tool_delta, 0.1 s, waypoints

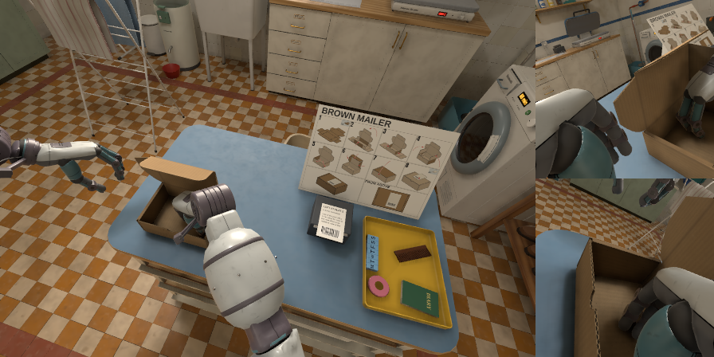R -201 707 367, -1 100 0, -70 0 71, 49, tips 21 23 153, 30 92 155, 6 91 154. L -436 592 437, 33 94 -9, -68 17 -71, 36, tips 21 -30 153, 29 -87 155, 6 -86 155. Base. Camera 730, 4 79 61, 100 -5 0

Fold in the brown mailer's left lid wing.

R498498513501499500492t500507499i500497500m500500500 L492465504500500499499t501500501i500500501m500500500 B500500500
